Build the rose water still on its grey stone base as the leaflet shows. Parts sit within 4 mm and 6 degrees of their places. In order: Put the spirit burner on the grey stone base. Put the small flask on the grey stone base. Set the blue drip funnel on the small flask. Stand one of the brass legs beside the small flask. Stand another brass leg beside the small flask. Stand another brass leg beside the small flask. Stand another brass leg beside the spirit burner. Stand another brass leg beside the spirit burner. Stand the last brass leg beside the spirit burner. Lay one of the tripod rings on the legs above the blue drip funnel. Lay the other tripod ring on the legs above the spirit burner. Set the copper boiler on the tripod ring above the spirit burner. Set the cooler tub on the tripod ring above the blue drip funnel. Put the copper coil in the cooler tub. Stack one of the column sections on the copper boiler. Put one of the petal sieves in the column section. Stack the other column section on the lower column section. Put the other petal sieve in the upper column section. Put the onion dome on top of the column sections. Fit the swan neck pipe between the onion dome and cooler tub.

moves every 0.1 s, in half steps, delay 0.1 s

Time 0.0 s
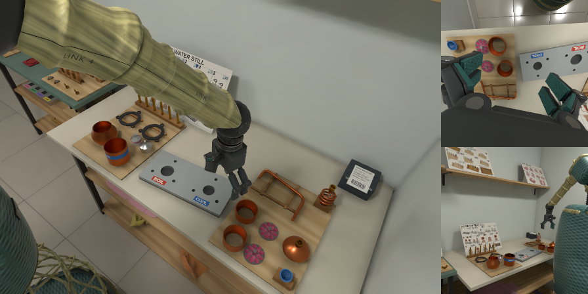C546 R512660373500600499442501581112e443523317

hold
B501500504
B502500516
B503500531
R498500506 B505500544
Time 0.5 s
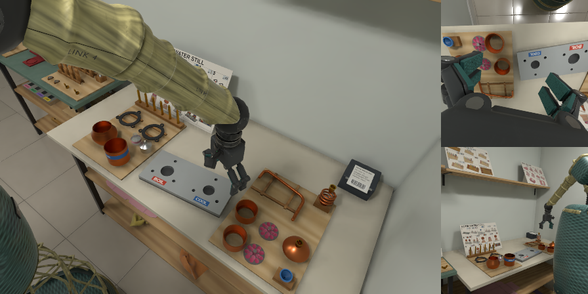C546 R509660382500600500438500578112e444523322

R497500506 B507500555
R499500504 B508500564
B509501569
B509501572
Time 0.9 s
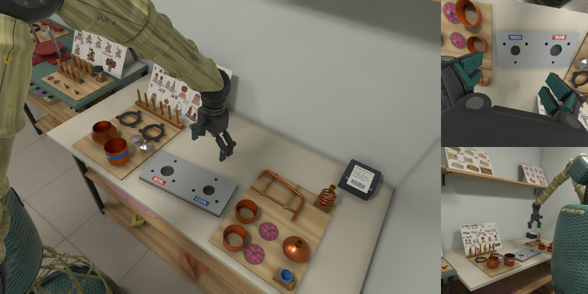C546 R496660416500600500424500565112e443523345

B508501567
B508500562
B507500553
B505500541
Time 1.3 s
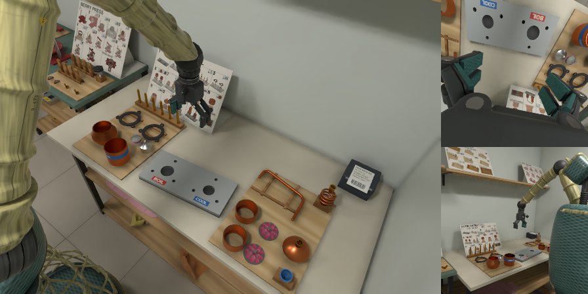C546 R475660449501600499413501549112e438523367

B504500527
R500498496 B502500512
R504498494
hold
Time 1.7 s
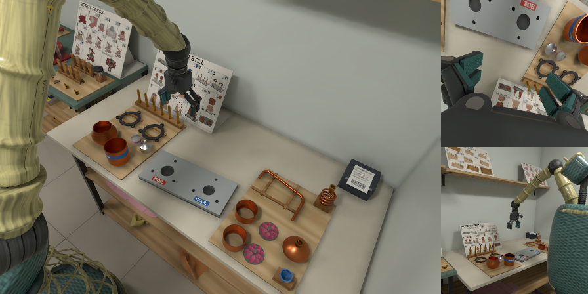C546 R471660454501600500411501545112e437523372

R500500500
hold
hold
hold
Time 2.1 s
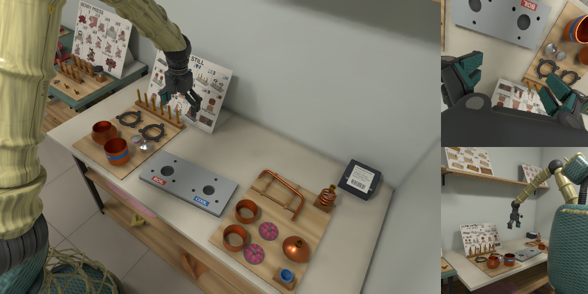C546 R472660454500600500411501546112e437523372

R498484501
R494470501500498500500
R473472503500490500500
R451486508500482500500
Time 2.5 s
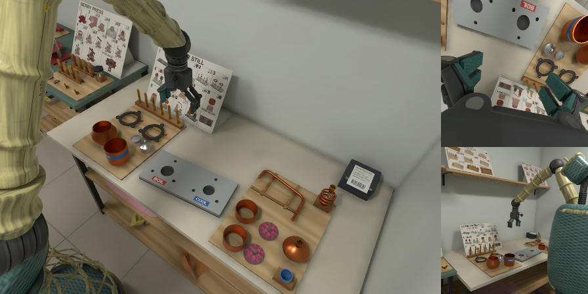C546 R469656454500600500410500543112e435521370

R442514512500474500500
R436538513500468500500
R435548511500466500500
R435548511501466502500
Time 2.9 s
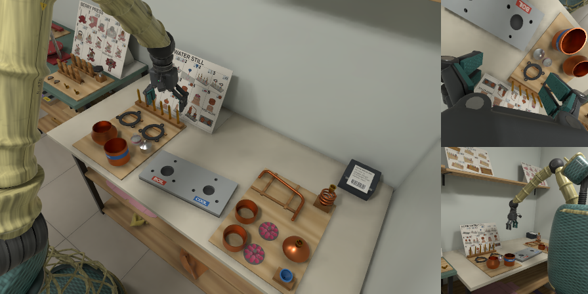C546 R456662457501600500402501521112e433522373

R435546511501466502500
R437546510500466500500
R435548511500468500500
R437550510501468502500
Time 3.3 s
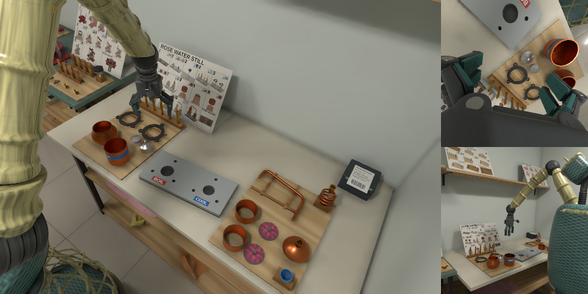C546 R441673459501600500400501495112e432526381

R449550507501470502500
R463550505501474502500
R477546503501480502500
R488540503500486500500
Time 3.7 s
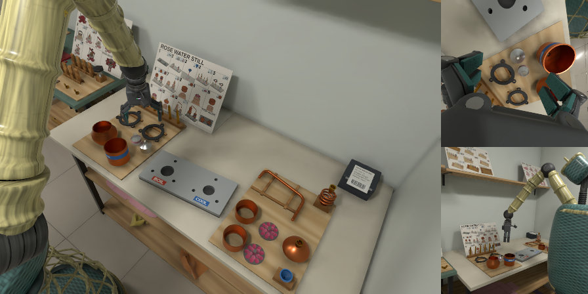C546 R433684461500600500403500475112e433531388

R496530500500494500500
R498518501
R500508500
hold
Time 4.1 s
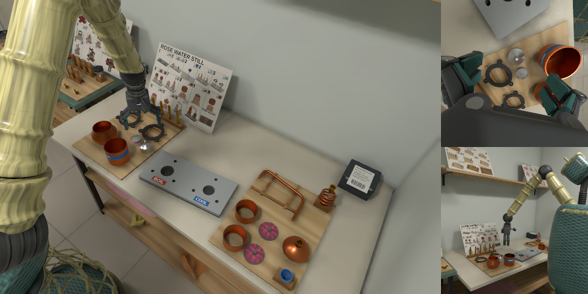C546 R432689461500600500404500472112e433534392

hold
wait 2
R498516495500500500486
R496534491500500500460
R497556493
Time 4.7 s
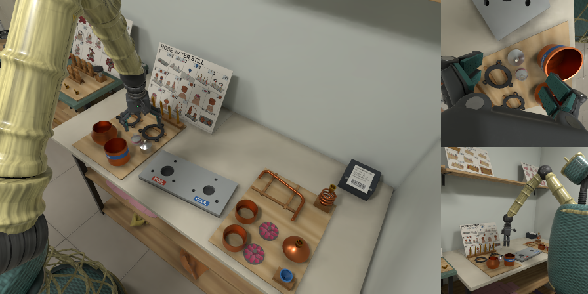C546 R432692460500600500404500472100e433536394

R495572493
R496576495
R499566498
R499554498
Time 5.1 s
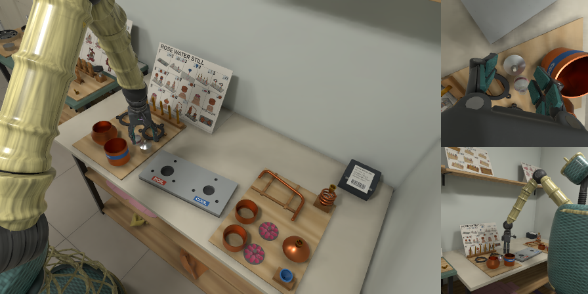C546 R431708459500600499404500472072e433545404

R499544498
R500530500
R500520500
R500510500
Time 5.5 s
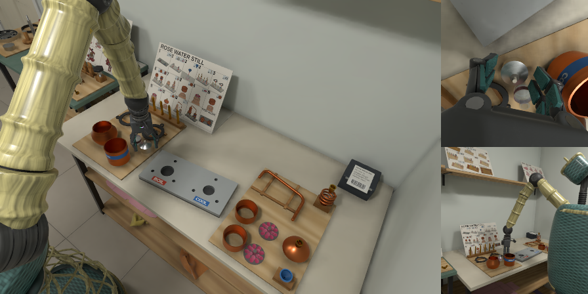C546 R431716459500600500404500472072e433550409

hold
hold
R500498500500500500468
hold
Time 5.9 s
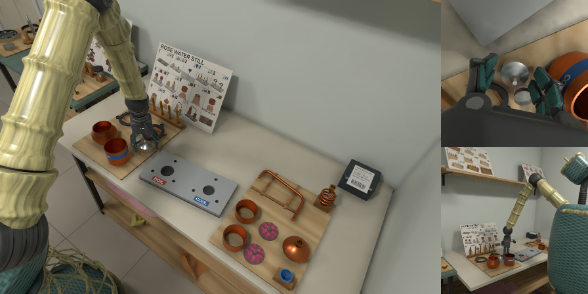C546 R432716459500600500404500472058e433550409

hold
hold
hold
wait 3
R500484500
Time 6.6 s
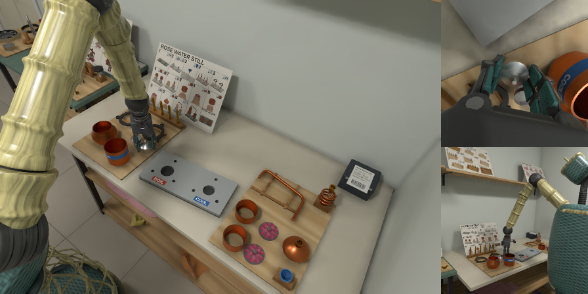C546 R432716459500600500404500472050e433550409

R501464497
R506438493
R512424484
R529428466500500500500
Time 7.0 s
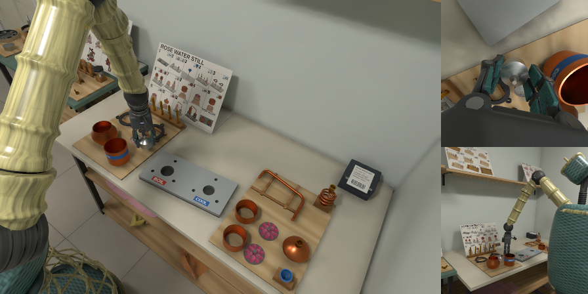C546 R433704457500600500404500472050e434541400

R545444448
R559472435
R563496429500500500500
R558508433
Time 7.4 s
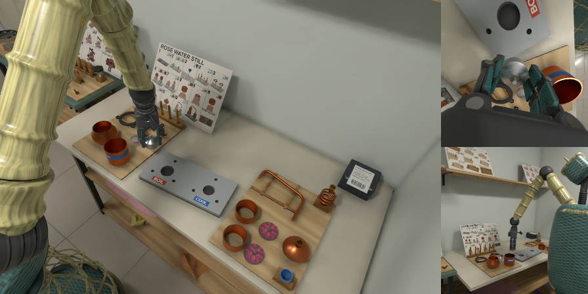C546 R446697442500600501404500472050e442534387

R551512443
R535520456
R523530473
R510528487
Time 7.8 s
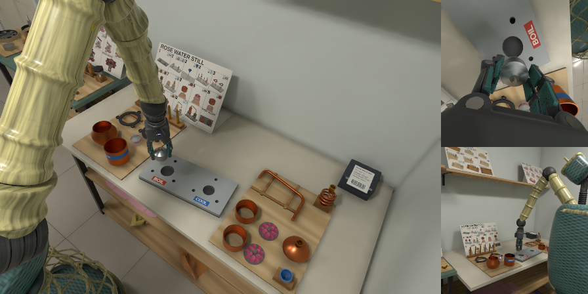C546 R454703434500600500404500472050e448535385

R503518497
R500508500
hold
hold
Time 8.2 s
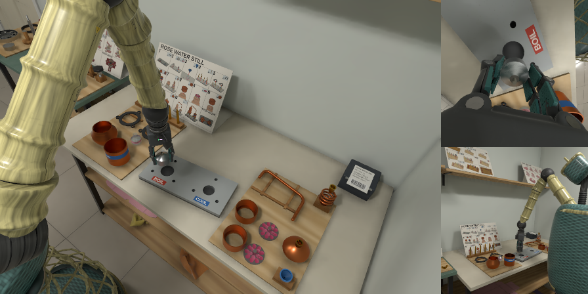C546 R454704434500600500404500472050e448537387

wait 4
R498498501
hold
hold
hold
R502504495
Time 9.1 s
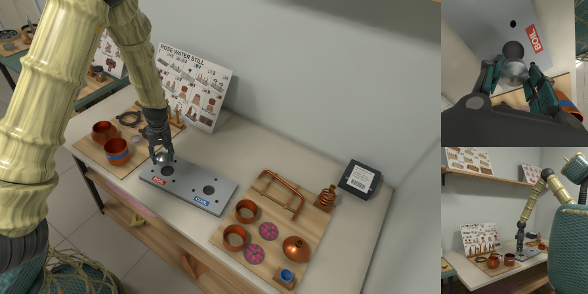C546 R454704434500600500404500472050e448537387

R506510489
R510514487
R511516486
R512518484
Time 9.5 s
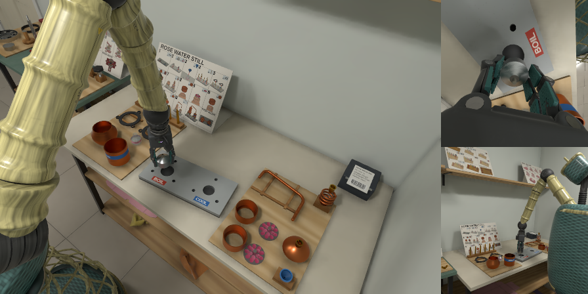C546 R455707432500600500404500472050e450538388

R511518484
R507514490
R504512494
R503510497
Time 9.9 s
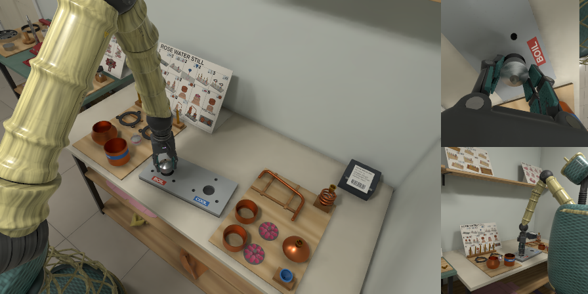C546 R457711429500600500404500472050e452540389

R501510497
R500512500
R498514501
R497512499
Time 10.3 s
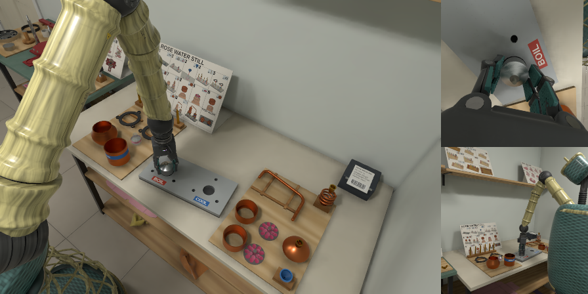C546 R458713429500600500404500472050e452543392

R499510498
R500508500
R500506500
hold
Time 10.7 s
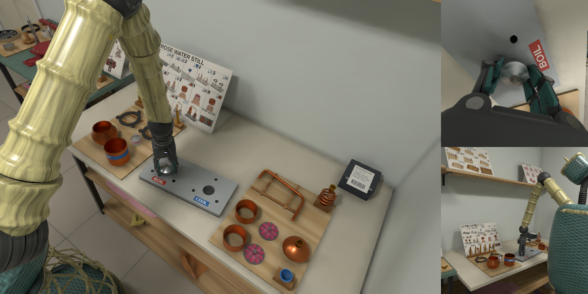C546 R458716428500600500404500472050e452544393

hold
R500500500500500500517
hold
R498500501
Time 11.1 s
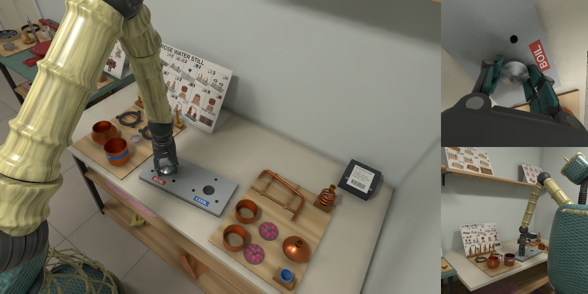C546 R458716428500600500404500472060e453544393

hold
hold
R500500500
hold
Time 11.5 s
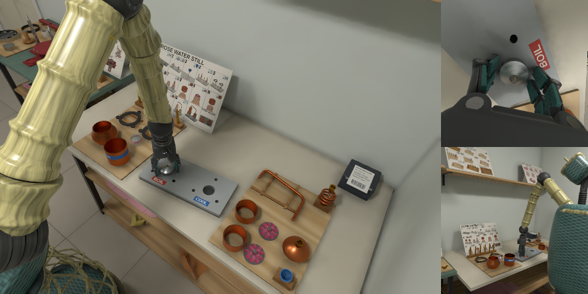C546 R458716429500600500404500472067e452544393

hold
R500482500
R498460501
R496434502
R493420505500502500500
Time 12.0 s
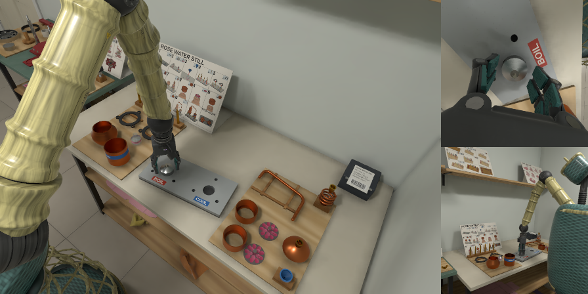C546 R457708429500600500404500472067e451538387

R476422526500508500500
R455436548500514500497
R440464563497518499500
R431486572498520501500
